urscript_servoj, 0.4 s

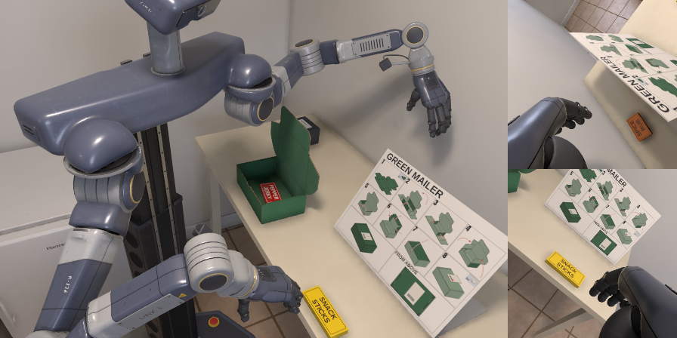R joints 61 56 -72 121 76 -84 -15, 377 -121 219, 1 0 -100, 42 91 0, 72, tips 15 3 124, 21 90 126, 4 90 126, -13 91 121, -27 91 109. L joints 88 97 -71 68 104 -84 -56, 430 570 352, -2 29 -96, -82 54 18, 96, tips 15 12 123, 21 -106 124, 4 -106 125, -13 -107 121, -28 -101 104. Torso joints 720. Base. Camera 621 -504 881, -47 65 -59, 80 60 2
servoj([1.0640, 0.9816, -1.2611, 2.1155, 1.3332, -1.4708, -0.2585]) # right
rq_move(64) # right
set_thumb([0.015, 0.003, 0.124]) # right
set_index([0.021, 0.090, 0.126]) # right
set_middle([0.004, 0.090, 0.126]) # right
set_ring([-0.013, 0.091, 0.121]) # right
set_little([-0.027, 0.091, 0.109]) # right
servoj([1.5337, 1.6950, -1.2389, 1.1831, 1.8102, -1.4704, -0.9835]) # left
rq_move(0) # left
set_thumb([0.015, 0.012, 0.123]) # left
set_index([0.021, -0.106, 0.124]) # left
set_middle([0.004, -0.106, 0.125]) # left
set_ring([-0.013, -0.107, 0.121]) # left
set_little([-0.028, -0.101, 0.104]) # left
set_torso([0.720])
set_base([0.000, 0.000, 0.0000])

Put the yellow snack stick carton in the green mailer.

servoj([1.0650, 0.9819, -1.2613, 2.1188, 1.3329, -1.4718, -0.2564]) # right
set_middle([0.004, 0.091, 0.126]) # right
set_little([-0.027, 0.092, 0.108]) # right
servoj([1.5379, 1.6942, -1.2371, 1.1866, 1.8111, -1.4699, -0.9841]) # left
set_little([-0.028, -0.104, 0.102]) # left
set_base([0.007, 0.003, -0.0867])
